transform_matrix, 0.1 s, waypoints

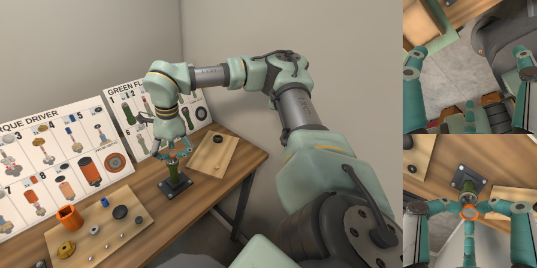R 450 -291 153, 0 0 -100, -3 -100 0, 27, tips 0 -22 132, 18 10 132, -19 10 132. L 248 193 366, 0 0 -100, 0 -100 0, 142, tips 0 82 147, 71 -41 147, -71 -41 147. Base. Head -44 39. Camera 87 -60 575, 56 -54 -63, -70 -72 0
right matrix: 1.000 -0.027 0.000 0.450 -0.027 -1.000 -0.005 -0.291 0.000 0.005 -1.000 0.153; gripper: 0.027; thumb: 0.000 -0.022 0.132; index: 0.018 0.010 0.132; middle: -0.019 0.010 0.132
left matrix: 1.000 0.001 -0.003 0.248 0.001 -1.000 -0.003 0.193 -0.003 0.003 -1.000 0.366; gripper: 0.142; thumb: 0.000 0.082 0.147; index: 0.071 -0.041 0.147; middle: -0.071 -0.041 0.147
base: 0.000 0.000 0.000
head: -0.770 0.679

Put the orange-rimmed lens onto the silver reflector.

right matrix: 1.000 0.016 0.005 0.452 0.016 -1.000 0.002 -0.286 0.005 -0.002 -1.000 0.148; gripper: 0.012; thumb: 0.000 -0.019 0.131; index: 0.015 0.008 0.130; middle: -0.015 0.008 0.130
left matrix: 1.000 0.001 -0.002 0.247 0.001 -1.000 -0.003 0.192 -0.002 0.003 -1.000 0.366
base: 0.000 0.000 0.001
head: -0.760 0.679
